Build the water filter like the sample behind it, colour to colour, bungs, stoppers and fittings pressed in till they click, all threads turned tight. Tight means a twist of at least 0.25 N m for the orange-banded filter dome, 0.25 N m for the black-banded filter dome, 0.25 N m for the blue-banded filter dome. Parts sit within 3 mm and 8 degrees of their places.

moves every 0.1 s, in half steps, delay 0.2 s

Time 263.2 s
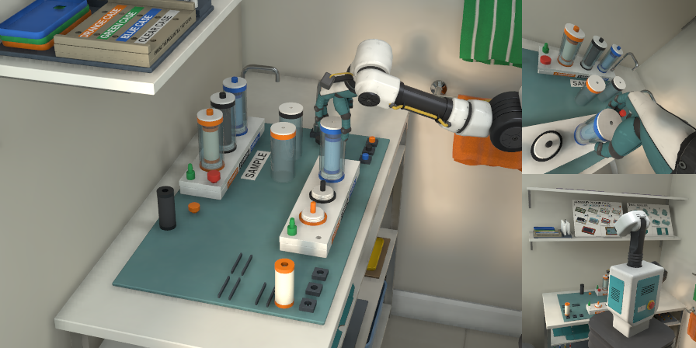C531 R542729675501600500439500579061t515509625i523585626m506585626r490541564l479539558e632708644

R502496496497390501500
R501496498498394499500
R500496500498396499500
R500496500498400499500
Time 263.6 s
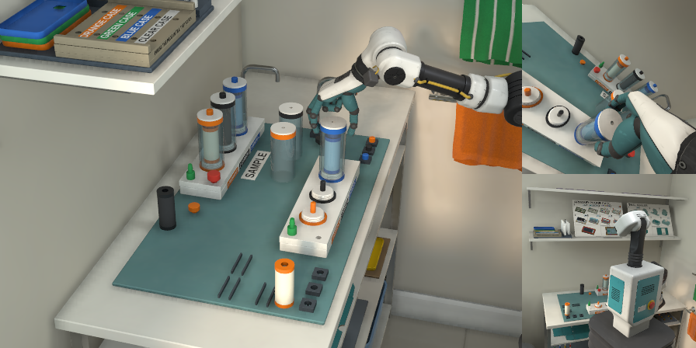C531 R542729675501600501400500507060t515509625i523585626m506585626r490540566l478539559e643700667

R500496500498402499500
R500496500498400499500
R500496500498398499500
R502496496497422501500
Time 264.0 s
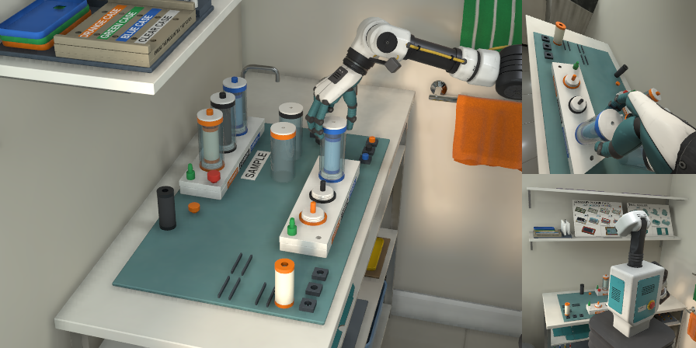C531 R542729675501600501419501442060t515509625i523585626m506585626r490540566l478539559e634692672

R502494495497458501500
hold
hold
hold
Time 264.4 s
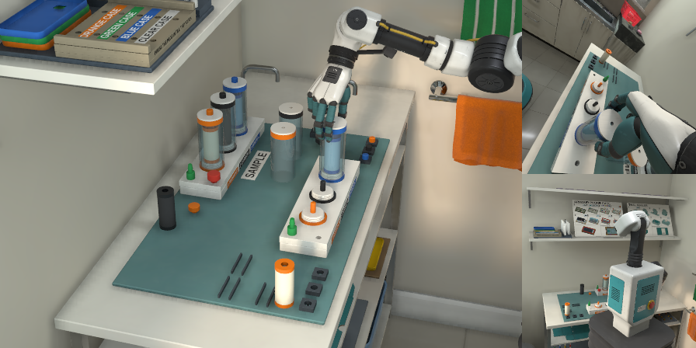C531 R542729675500600500452500412060t515509625i523585626m506585626r490540566l478539559e624687668

hold
R501498498i500499500m500498500
R501498498500504500500t500511500i500488500m500488500
R501496498502510501500m500488500
